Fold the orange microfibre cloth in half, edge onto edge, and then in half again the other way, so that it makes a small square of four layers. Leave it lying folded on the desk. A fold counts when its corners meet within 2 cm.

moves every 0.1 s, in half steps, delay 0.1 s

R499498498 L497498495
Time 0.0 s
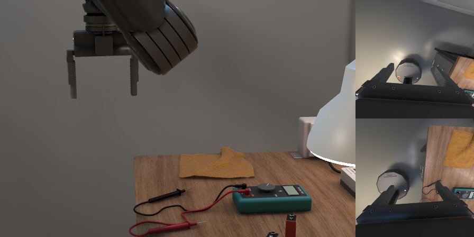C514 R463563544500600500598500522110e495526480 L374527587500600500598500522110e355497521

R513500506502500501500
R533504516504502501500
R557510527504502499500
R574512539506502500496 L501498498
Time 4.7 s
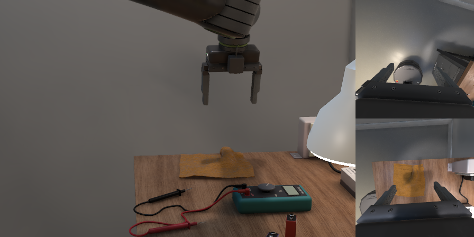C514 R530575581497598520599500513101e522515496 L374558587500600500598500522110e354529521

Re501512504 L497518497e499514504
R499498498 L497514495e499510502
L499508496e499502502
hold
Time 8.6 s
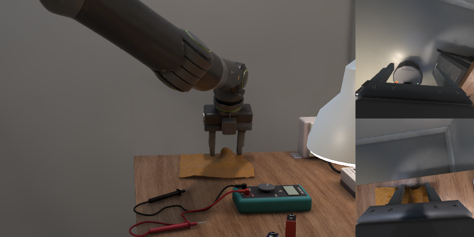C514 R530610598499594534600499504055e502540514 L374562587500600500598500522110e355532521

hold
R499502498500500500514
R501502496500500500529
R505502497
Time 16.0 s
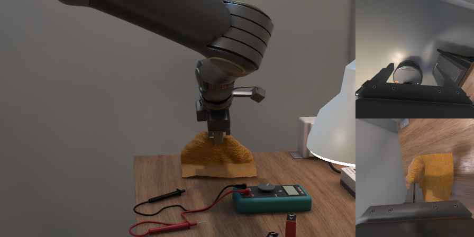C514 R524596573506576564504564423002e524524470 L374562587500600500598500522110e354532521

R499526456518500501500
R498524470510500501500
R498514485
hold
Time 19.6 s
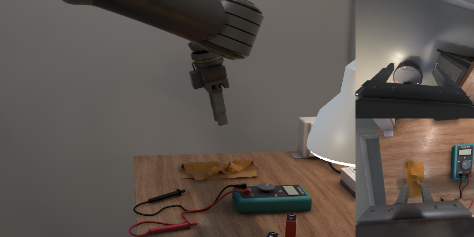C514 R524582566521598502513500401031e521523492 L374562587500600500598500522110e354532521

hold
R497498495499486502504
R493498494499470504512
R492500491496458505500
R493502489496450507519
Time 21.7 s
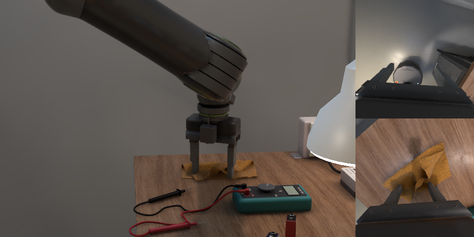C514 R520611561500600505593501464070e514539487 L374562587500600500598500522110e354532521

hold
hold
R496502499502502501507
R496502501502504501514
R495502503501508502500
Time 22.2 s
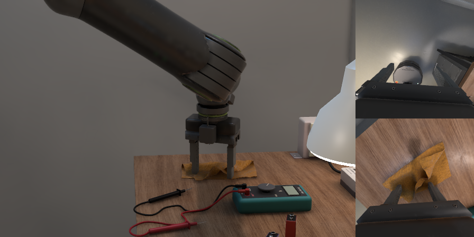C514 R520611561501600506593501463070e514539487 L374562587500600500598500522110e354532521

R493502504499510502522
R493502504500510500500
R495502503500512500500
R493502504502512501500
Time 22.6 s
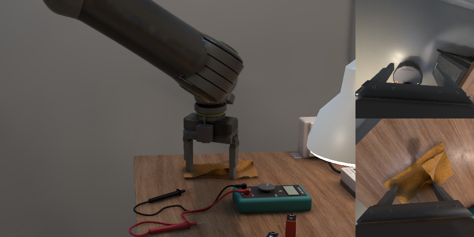C514 R519611563502600505590501456092e513540488 L374562587500600500598500522110e354532521

R493502504502510501500
hold
hold
hold
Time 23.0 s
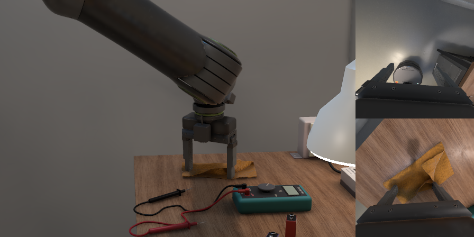C514 R518611564502600505588501452092e513540489 L374562587500600500598500522110e354532521

R496494499
R496480499499500502497
R501440498500500500500
R504404499502502499478
R510404503505504497500
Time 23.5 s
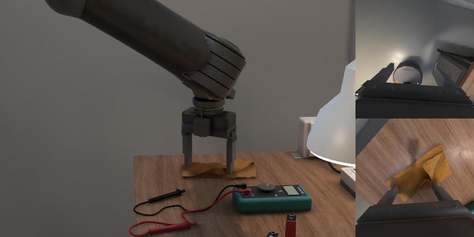C514 R518603564502600506588501452084e518532488 L374562587500600500598500522110e354532521

R517426507507508496473
R520450510510508495500
R522468511511508493474
R522480509509508492500
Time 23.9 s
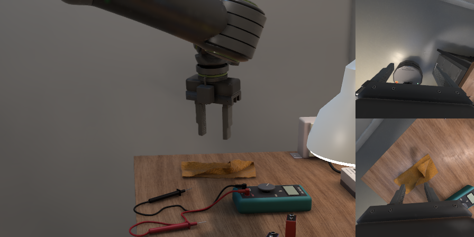C514 R522588566506599511585501447043e523521487 L374562587500600500598500522110e354532521

R521486508508508494485
R517490507508508494500
R511494505506506495500
R504496501
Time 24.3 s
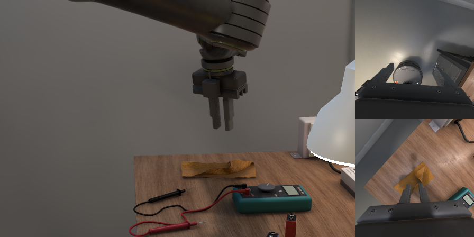C514 R526586568511598516582500442021e524519487 L374562587500600500598500522110e354532521

hold
hold
R498518501491496495494
R494540507480494490490
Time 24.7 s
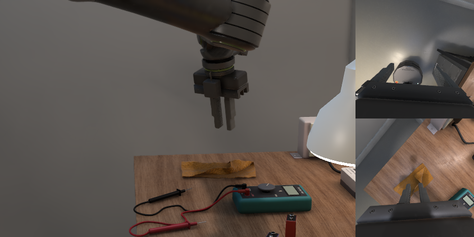C514 R527586569512598516582499442021e522522488 L374562587500600500598500522110e354532521

R489564509478496489500
R489576507480496490500
R494566500
R497548497496498499500
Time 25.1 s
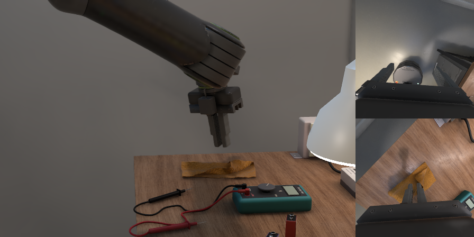C514 R525601571518598501583485447011e511539497 L374562587500600500598500522110e354532521

R499534496
R499528498
R499520498
R499514498502500501514
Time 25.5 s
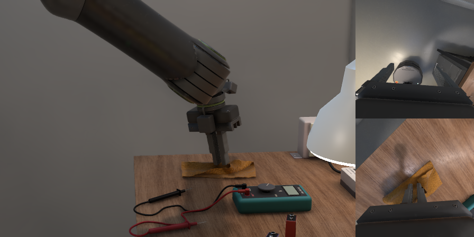C514 R525609571518598501584485447011e507543498 L374562587500600500598500522110e355532520

R501506496503500503500
R504500493506500508529
R511500491508500509500
R514500489506500508534
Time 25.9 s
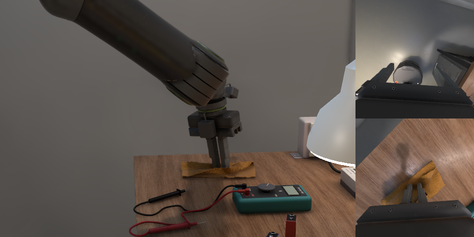C514 R526610570515599504584489447027e510542496 L374562587500600500598500522110e354532521

R512502489504500507500
R512502489503502505520
R512500487501502502500
R512500487501500502515
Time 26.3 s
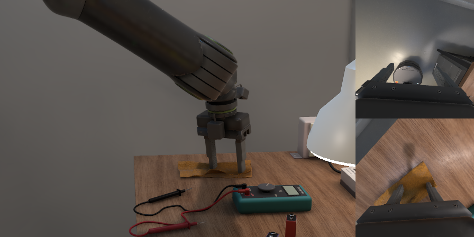C514 R529610568510599507584495446069e512539494 L374562587500600500598500522110e354532521

R514500488
R514500489502500501515
R514500488502500501500
R512500487
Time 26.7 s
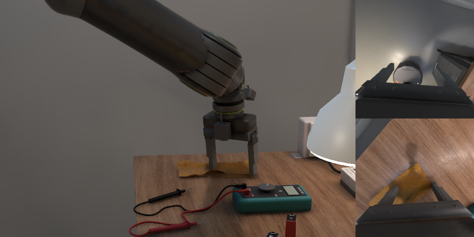C514 R532611567508599508584497446098e514538492 L374562587500600500598500522110e354532521

R512500489
R509498492
R504488493
R499472496500502500496
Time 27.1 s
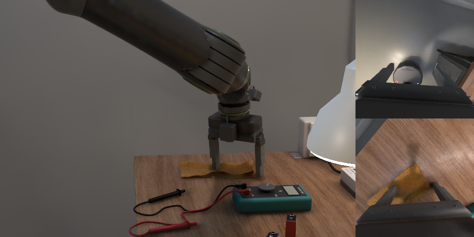C514 R534611565508599508584498446098e515536491 L374562587500600500598500522110e354532521

R496438499500504500500
R492410498501508498478
R482412499503520497500
R475432501505530497460
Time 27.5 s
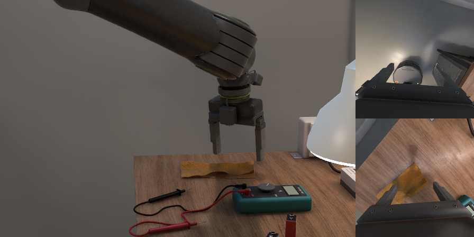C514 R533596565509599508581497442095e521525488 L374562587500600500598500522110e354532521

R470454504507534496500
R470470504507536496466
R470480502507538496500
R472484502507536496485
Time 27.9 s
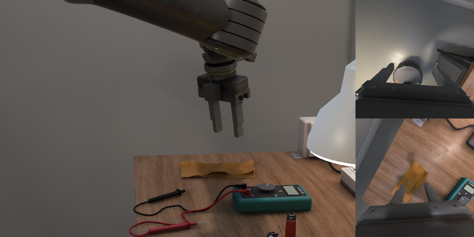C514 R527587566515598510563498422040e523522488 L374562587500600500598500522110e354532521

R477490501505528497500
R481494501502520499500
R490498499502512499500
hold
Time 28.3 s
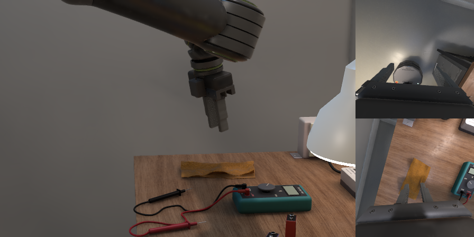C514 R523586567519598510547500412030e522524489 L374562587500600500598500522110e354532521

hold
hold
R481504492498512506503
R462512487498528512508
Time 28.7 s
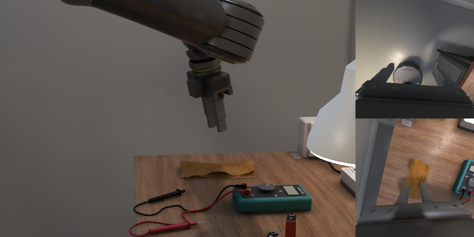C514 R521587567518598509542500409030e521525489 L374562587500600500598500522110e354532521

R446524484499540516500
R439538482497546518510
R442558483497542516500
R454574486498534512500
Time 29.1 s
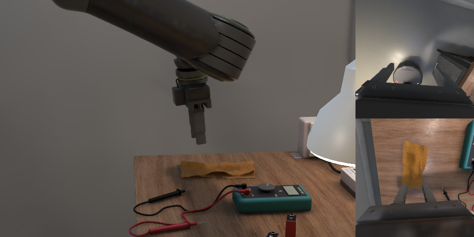C514 R509596563508600503512502401040e516535489 L374562587500600500598500522110e354532521

R473570492500520506500
R491552495
R499536498
R499526498
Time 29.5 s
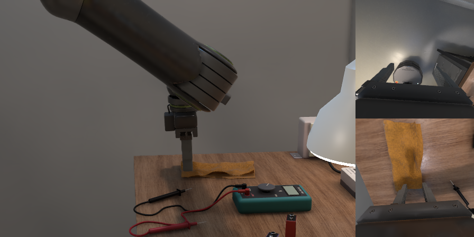C514 R506609563505600502503502400040e510544488 L374562587500600500598500522110e354532521

R499516498
R499510498500500500493
hold
R499502496500500500490
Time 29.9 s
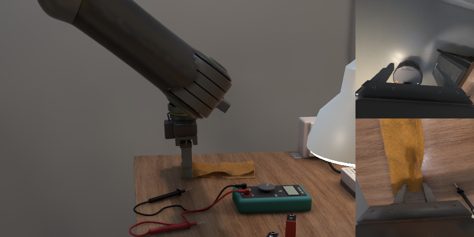C514 R506611563505600502503502400040e508546489 L374562587500600500598500522110e354532521

R500502494
R501502490502500501500
R502502488502500501495
R500502487
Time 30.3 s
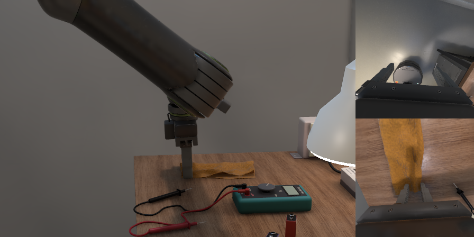C514 R506611562504600504503504400025e509545487 L374562587500600500598500522110e354532521

hold
hold
hold
R501500496484500499494
R501498496469500499500
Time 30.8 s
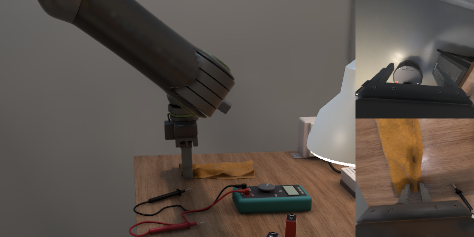C514 R506611561505600502503502400019e508546489 L374562587500600500598500522110e355532521

R498498499473500498500
R498500501486500498500
R500504500508500500500
R501506498527500502513
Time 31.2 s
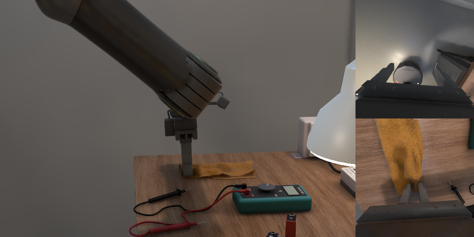C514 R506611562505599488503488401019e506547494 L374562587500600500598500522110e355532521

R501504496521500500500
R501502498508500500523
R499502504
R498502508500500500515
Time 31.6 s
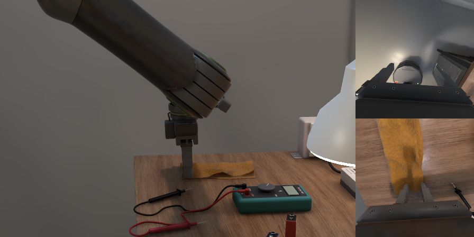C514 R506611562504600500503500400042e508546489 L374562587500600500598500522110e354532521

R498502508
R500500508502500499512
R500500508504500499500
R500500508504500499512
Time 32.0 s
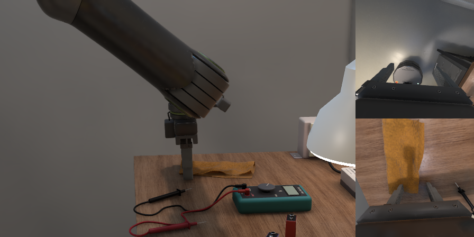C514 R506611564505600502503502400066e508547490 L374562587500600500598500522110e354532521

R499498510504500499500
R499498510
R499498510
R499496510
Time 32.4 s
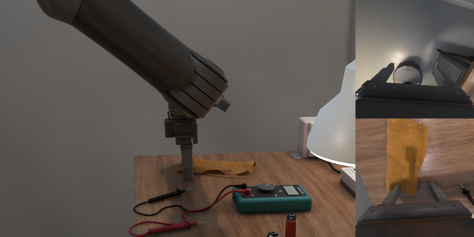C514 R506611567505600504503504400078e507547492 L374562587500600500598500522110e354532521

R498488506
R498474499500500500497
R503442497
R511416497501500498482
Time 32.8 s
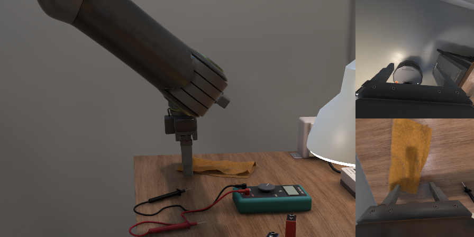C514 R506607568505600504503504400078e509543493 L374562587500600500598500522110e354532521

R530416496500498494500
R551430496498498491467
R564448496497498491500
R566464495497496489479
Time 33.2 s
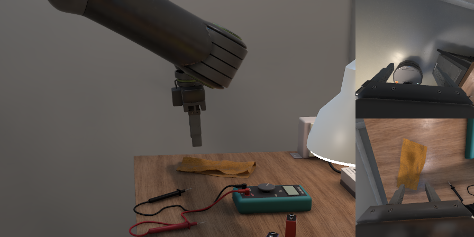C514 R515591568510599503505503400042e518530493 L374562587500600500598500522110e355532521

R566478495498496487500
R564484494497496489488
R552490495498498491500
R537494496500498494500
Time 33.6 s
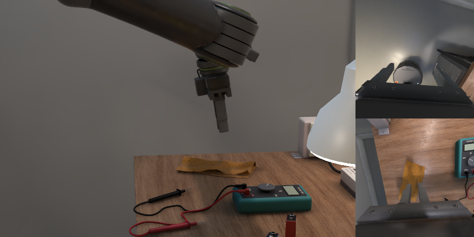C514 R529586567518598501508500400016e520525493 L374562587500600500598500522110e354532521

R520496497
R505496497501500498500
R499498498501500498500
hold
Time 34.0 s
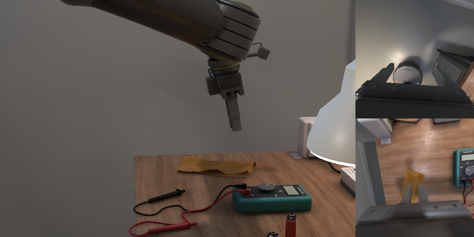C514 R533586567520598501508500400016e520524493 L374562587500600500598500522110e354532521

hold
R507502504498512501497
R519510512496526505500
R528524519494536507500
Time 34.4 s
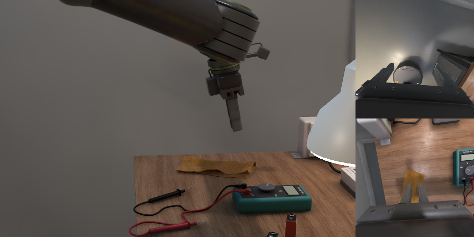C514 R534587568519598499502498400016e518527497 L374562587500600500598500522110e354532521

R532538520492540506500
R526556518494536507496
R517566511494526505500
R508560502498512501500
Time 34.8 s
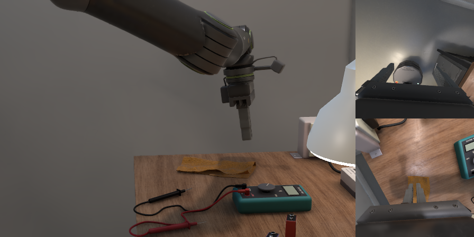C514 R541598573511599489475492404008e508533512 L374562587500600500598500522110e354532521

R501546498501504498500
R498534493
R497526491
R497520491
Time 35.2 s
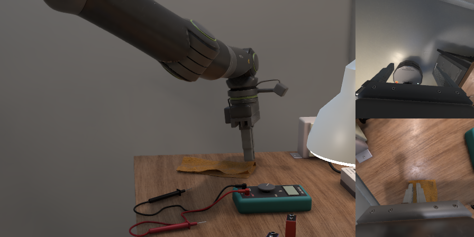C514 R541608573511599488471491405008e504536515 L374562587500600500598500522110e355532520

R496514493500500500517
R497506491
R495498488501500498533
R494498484502500499500
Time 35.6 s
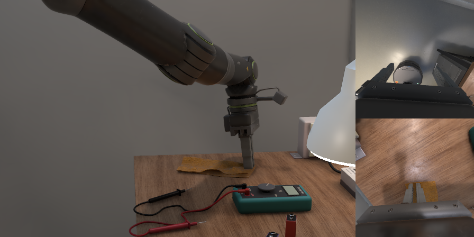C514 R541611572511599488471491405016e504537513 L374562587500600500598500522110e355532520

R493500481504500499534
R494500479504500499500
R494500477504500499522
R494500477504500499500
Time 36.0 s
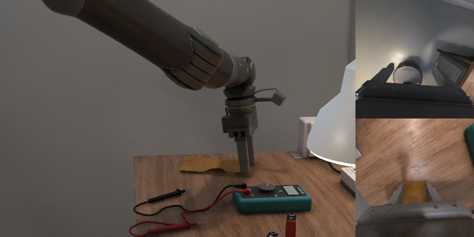C514 R540610568512599491472495404064e508538505 L374562587500600500598500522110e354532521

R494500479
R493500481
R494496486500500500500
R497488491
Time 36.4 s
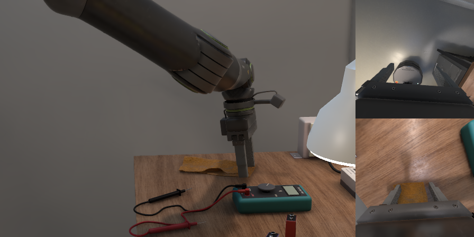C514 R539611565513599493472497404074e511538500 L374562587500600500598500522110e354532521

R497470495
R497436497500496500500
R494408500500486500494
R487410502502468499500
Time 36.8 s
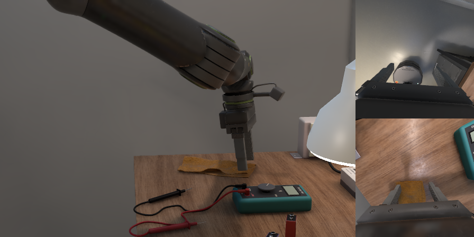C514 R539601564513599493474497403074e516531497 L374562587500600500598500522110e354532521

R481428507502450499489
R479450508502442499500
R476466510502442499495
R476476510502442499500
